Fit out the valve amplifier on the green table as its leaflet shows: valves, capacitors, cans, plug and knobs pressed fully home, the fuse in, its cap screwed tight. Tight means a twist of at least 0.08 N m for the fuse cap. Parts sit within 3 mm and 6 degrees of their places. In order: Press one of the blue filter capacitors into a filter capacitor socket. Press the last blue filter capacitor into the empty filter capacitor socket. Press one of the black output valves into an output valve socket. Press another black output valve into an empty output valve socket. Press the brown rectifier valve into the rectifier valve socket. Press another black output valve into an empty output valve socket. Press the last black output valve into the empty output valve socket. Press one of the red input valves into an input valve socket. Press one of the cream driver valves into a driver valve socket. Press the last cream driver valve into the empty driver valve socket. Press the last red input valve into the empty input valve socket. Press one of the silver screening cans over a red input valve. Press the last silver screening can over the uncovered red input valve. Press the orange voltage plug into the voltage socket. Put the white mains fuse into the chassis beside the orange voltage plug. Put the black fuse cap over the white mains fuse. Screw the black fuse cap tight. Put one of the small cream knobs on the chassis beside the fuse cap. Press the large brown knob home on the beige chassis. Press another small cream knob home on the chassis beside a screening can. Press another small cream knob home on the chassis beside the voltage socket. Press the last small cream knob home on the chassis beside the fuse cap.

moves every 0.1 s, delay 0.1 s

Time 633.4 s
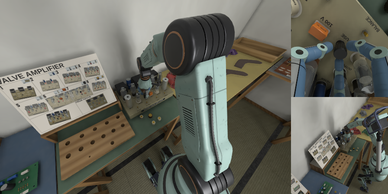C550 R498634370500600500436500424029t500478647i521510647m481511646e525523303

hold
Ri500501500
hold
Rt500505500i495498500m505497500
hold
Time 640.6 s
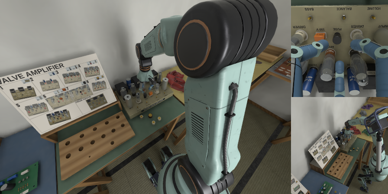C550 R498615366499600501400499496045t500470647i526515646m474516646e529517294

R496503480500516501500
R497505482500517501500
R498506484500517501500
R498508485500518501500
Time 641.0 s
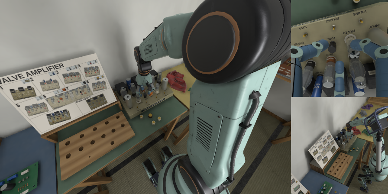C550 R496616357499600501402498520045t500470647i526515646m474516646e530514287

R498508486500517501500
R498508486500517500500
R498509486500517500500
R498510486500517501500
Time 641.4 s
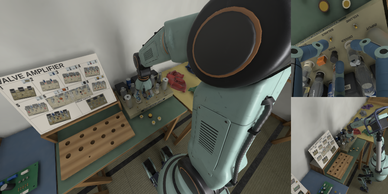C550 R496620351498600502411498545045t500470647i526515646m474516646e531512284

R498511486501517501500
R497512485501517501500
R497514484500517501500
R498517483500517501500
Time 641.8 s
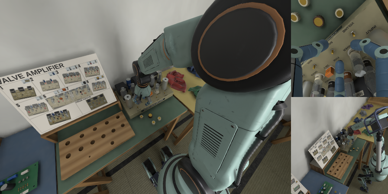C550 R495625345497600504425496566045t500470647i526515646m474516646e532511282

R497522480500517501500
R497528478500515500500
R497534480500510500500
R497536485500505501500
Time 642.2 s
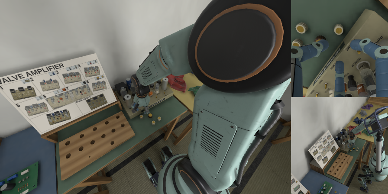C550 R493636336498600504443495582045t500470647i526515646m474516646e531512282

R498529492
R500520497
R501510499500500500500
hold
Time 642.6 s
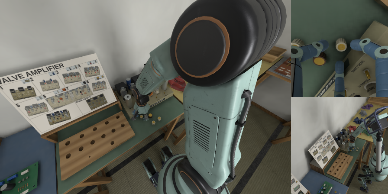C550 R493647333497600504445495583045t500470647i526515646m474516646e526515288

hold
R499507499t500505500i496498500m504497500
R498513499
R498514499t500505500i496498500
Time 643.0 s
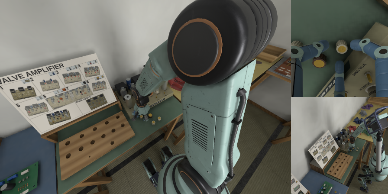C550 R493649333497600504445495584041t500472647i525514646m475515647e525515289

R499510499t500505500i496498500m504498500
R500505500t500505500i496498500m504498500
Rt500505500i496498500m504498500
Rt500505500i496498500m504498500
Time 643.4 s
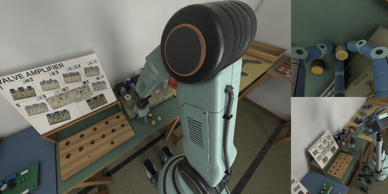C550 R493653333497600504445495583028t500479647i520511646m480512647e523517292

Rt500505500i496498500m504497500
Rt500505500i496498500m504497500
Rt500505500i496498500m504497500
Rt500505500i500501500m500501500
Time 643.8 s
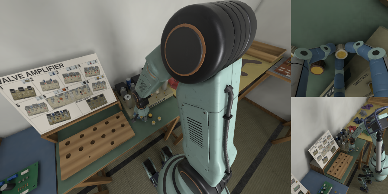C550 R493653333497600504445495583021t500484647i517510647m483509647e523517292

Rt500501499i498499499m503499499
Rt500512494i483491491m517491491
R500499500t500522486i470482479m530482478
R500493500t500529480i463479469m537479468
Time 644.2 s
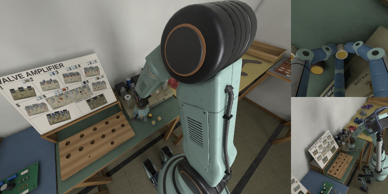C550 R493652333497600504445495583017t500487646i516509646m484508647e523517292

R500484500m536480469
R502472503500498500500t500527481m535482471
R503465507500496500500t500526482i465478469m536484471
R505467511500492500500t500523485i469478474m535487475
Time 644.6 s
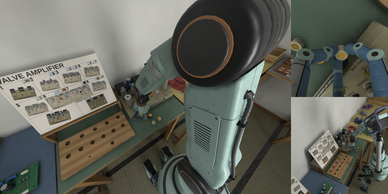C550 R493644334497600504443495582015t500489645i513512646m484504645e526514287

R506475514500486499500t500525483i468475470m538487471
R505483514500483499500t500523485i470475473m537489474
R504488512500483500500t500518490i476478481m531493482
R504490510500482500500t500517490i477478481m531493482
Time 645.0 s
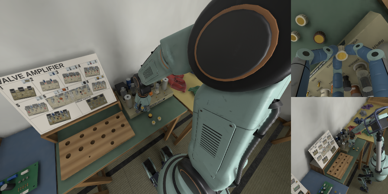C550 R495633339496600504428495569015t500489645i514511646m484505645e531512282

R503492509500482500500m531493482
R503494508500483500500i474481480
R503494508500483500500i470485479m527487482
R504494508500482500500i466493480m520480484
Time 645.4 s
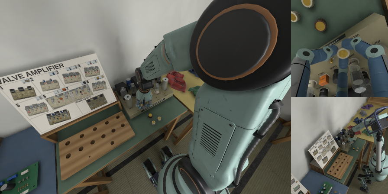C550 R497630343495600503412494547016t500490644i521499645m494515644e532512283

R504495508500482500500i462499480m513476486
R503496508500482500500t501513492i461503480m510473486
R503496508500483500500t501513493i461504480m509472486
R503496508500483500500t501512493i460505479m511472485
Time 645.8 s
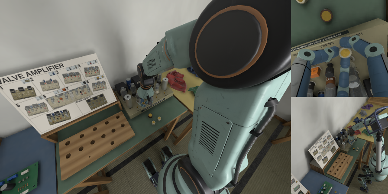C550 R498628346495600501403495522014t500492643i521497645m495515643e532512284

R503496508500482500500t501512493i460504479
R503497509500482500500t501512493i463499479m523484483
R503497510500483500500t500510494i484483487m525497485
R504498510500482500500t500512492m528496482
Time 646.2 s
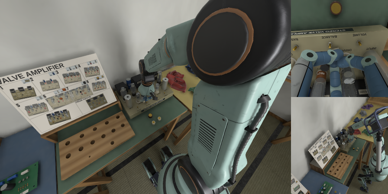C550 R499626350494600500400494496003t500501638i488508632m489493641e532513285

R504499509500485500500t500490509i520497515m501513507
Rt500491508m502513506
Rt500494508i518496513m504512505
Rt500499503i511496508m508507501
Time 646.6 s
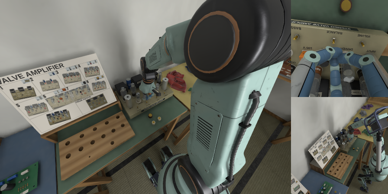C550 R501626353495600499402494479001t500495645i497507642m487498646e531513288

R500500500m508501499
Rt500504498i501497499m504500498
Rt500503498i501497499m503500498
Rt500504498i499496498m505499497
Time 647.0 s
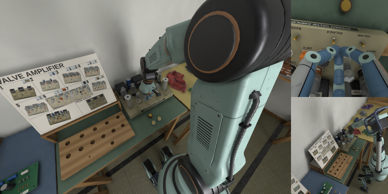C550 R501626353495600499402495479000t500494648i504506647m491504648e531513288

Rt500505497i497495497m507497496
R500498500i498495498m507498497
R500491500t500496500i505499500m499502499
R501486498500501500500t500481501i517506501m487509500
R503489494500505500500t500473499i524511500m480513499
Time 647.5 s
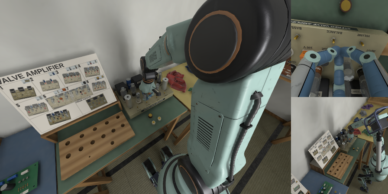C550 R501624353495600499402495479000t500494647i505506646m491504647e531513287

R505495490500510499500t500476499i521511500
R505502489500515499500m488507500
R504507490499517499500t500495500
R504509492499518499500
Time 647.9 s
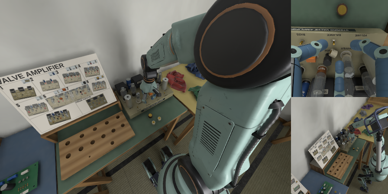C550 R502622349495600500400495493048t500467646i527516646m473516646e533511283

R504510493500518499500
R503510493500518499500
R503510493500518499500
R503511493499518499500
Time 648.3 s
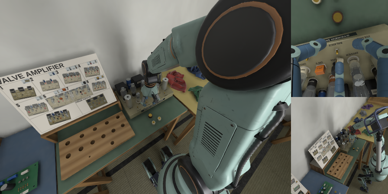C550 R504626346497600500402497520052t500466647i529517646m471517647e533511282

R503511494500518499500
R503512494500518499500
R503513493500517499500
R504515492499517499500
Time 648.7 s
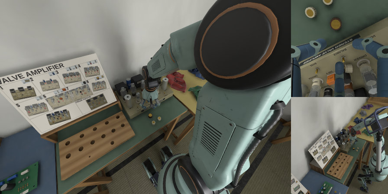C550 R505631343498600501411498546052t500466647i529517646m471517647e533511283

R504518491499518499500
R505524490500516499500
R505527490500513499500
R504524492500508500500
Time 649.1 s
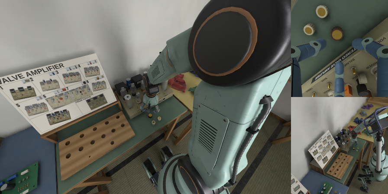C550 R507639340500600500426500567052t500466647i529517646m471517647e531513285

R502518495500503500500
R501510498
hold
hold
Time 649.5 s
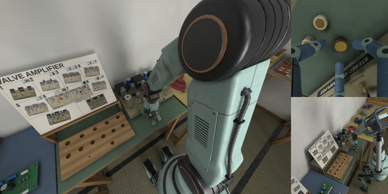C550 R508647337500600500431500573052t500466647i529517646m471517647e529515290

R500501500t500501500i499499500m501499500
R499507498t500505500i496498500m505497500
R498512497
R498512498t500505500i496498500m505497500
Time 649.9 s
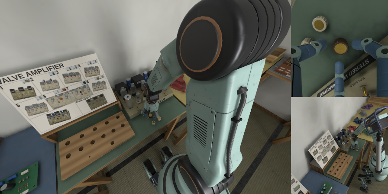C550 R508649337500600500431500573047t500468647i528516646m473515647e529515291

R500509499t500505500i496498500m505497500
R500505500t500505500i496498500m505497500
Rt500505500i496498500m505497500
R500500500t500505500i496497500m505497500
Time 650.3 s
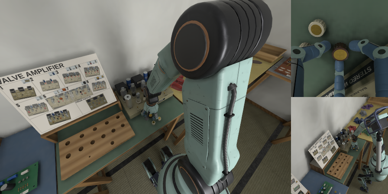C550 R508653336500600500431500573035t500475647i523514646m479512647e527517294

Rt500505500i496497500m505497500
Rt500505500i496497500m505497500
Rt500501500i499499500m502499499
Rt500512494i484491492m516491491
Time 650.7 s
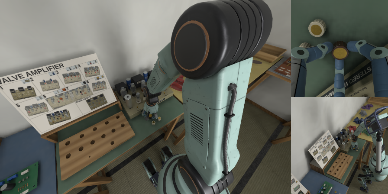C550 R508653336500600500431500573028t500479647i521512647m482510648e527517294

Rt500523487i471484481m529483479
Rt500531481i463479471m536479470
R500499500t500529482i464480472
R499492501i465481473m536479470
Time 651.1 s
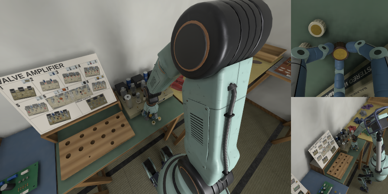C550 R508653336500600500431500573024t500481646i519510645m483509646e527517294

R497484502
R492473503500497500500t500527483
R488466505500493500500
R485466507500488500500
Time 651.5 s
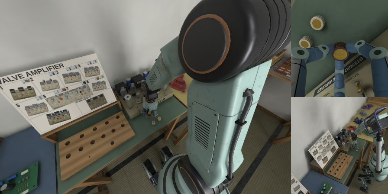C550 R506644337500600500429500570023t500481645i519510645m483510646e529514289

R485471507500484500500
R486478507500482500500
R487482506500482500500
R488484505499483500500
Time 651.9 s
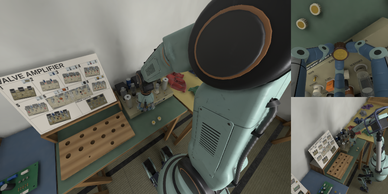C550 R499632340500600501414500551023t500481645i519510645m483510646e531512283

R488485505499482500500
R489487505500482500500
R489488506500482500500
R487488506500483500500
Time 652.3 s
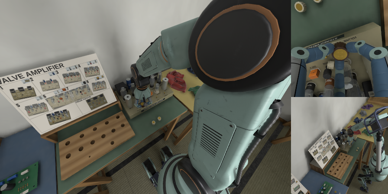C550 R494625342500600500404500527023t500481645i519510645m483510646e531512282

R486490506500483500500t500527484i465482473
R484494507500484501500
R483500508500488501500
R488514506500493500500
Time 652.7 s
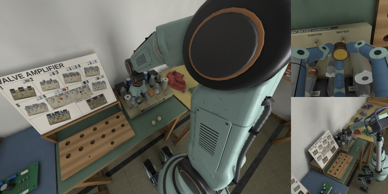C550 R488622345500600500400500502023t500482645i518511645m483510646e530512284

R494526503
R498526501
R500520500
R501511499
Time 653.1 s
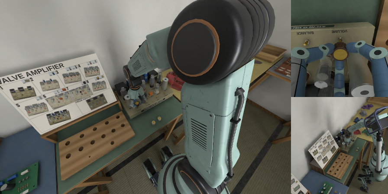C550 R485631346500600500400500498023t500482645i518511645m483510646e525516289

hold
R500500500
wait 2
R501502500
R501504499501500500500
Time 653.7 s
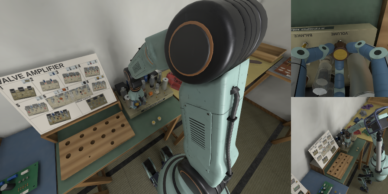C550 R485633346500600500400500499023t500482645i518511645m483510646e524516291

R501505499
R501505499
R500506500
R500506500t500526484i465482473
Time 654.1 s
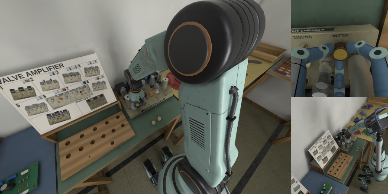C550 R486635346500600501400500498023t500482645i518511645m483510646e524516291

R500506500
R500506500
R500505500
R500505500
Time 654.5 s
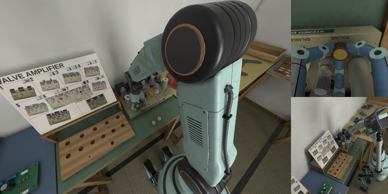C550 R486638346500600501400500499023t500481645i518511645m483509646e523517292

R500506500
R500509500i465483474m537480469
R500511500
R500513500t500527484i467480475m536480471
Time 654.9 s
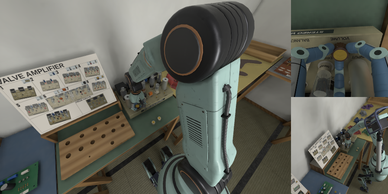C549 R485639346500600502400500498023t500481645i518511645m483509646e523518293

R499500501500500500500
R500499501
hold
hold
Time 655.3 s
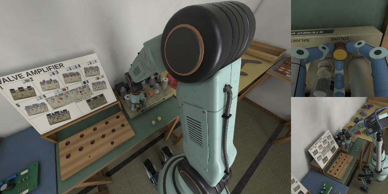C550 R486639346500600501400500499023t500481645i518510645m483509646e523517292

hold
hold
R500500500499500500500
R500499500
hold
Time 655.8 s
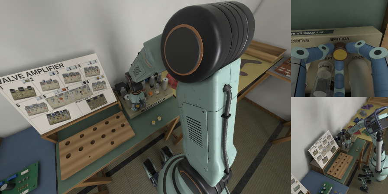C550 R486639346500600501400500499023t500481645i518510645m483509646e523517293

hold
Rt500515493i481489490m521488489
Rt500501500i499500500m501500500
R500499500t500498500i502501500m498501500
Rt500496500i503502500m497502500
Rt500493500i506503500m493504499
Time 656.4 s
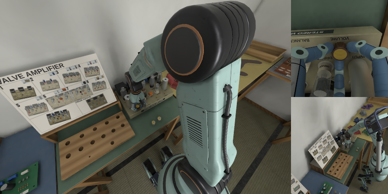C550 R486638346500600501400500499028t500479646i520512646m481511647e523517293

Rt500491500i507504500m492505499
Rt500494501i504502501m495504500
hold
R500499500t500499501
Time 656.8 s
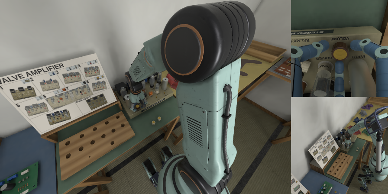C550 R486638346500600501400500499044t500471646i526515646m474515646e523517293

R500497500
R500493500
R500488500
R500478500
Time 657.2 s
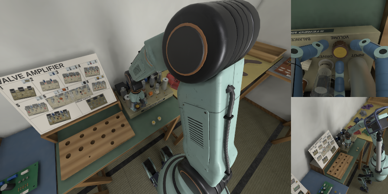C550 R486636346500600501400500499044t500470647i526515647m474515646e524517292

R500468500
R502467499
R506474497
R515486492
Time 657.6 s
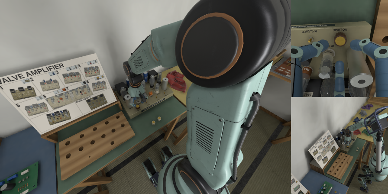C550 R486624346499600501400499499044t500470647i526515647m474515646e528514286

R525499485500499500500
R532511479500498500500
R536520474499498500500
R534526472499498500500
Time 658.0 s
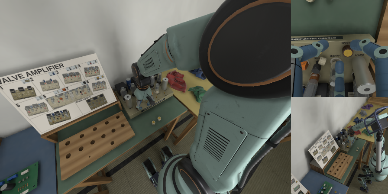C550 R498625338499600501400499497044t500470647i526515647m474515646e533510279

R531530472500498499500
R526533473500498499500
R521534476
R514530483
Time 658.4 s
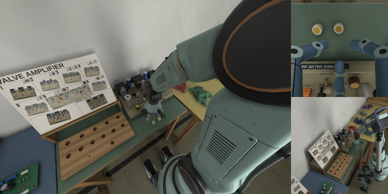C550 R510638327499600501400499494044t500470647i526515647m474515646e536509276

R507523491
R503515496
hold
hold
